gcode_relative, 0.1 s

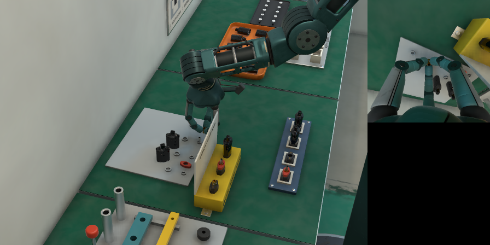R 298 336 46, 0 0 -100, -64 77 0, 7, tips 0 -11 152, 10 6 153, -10 6 153. Base. Camera -737 895 979, 71 -34 -62, -43 -90 0

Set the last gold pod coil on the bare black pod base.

G91 G1 X-0.2 Y-0.2 Z2.4 A0.0 B0.0 C0.0 S0.0
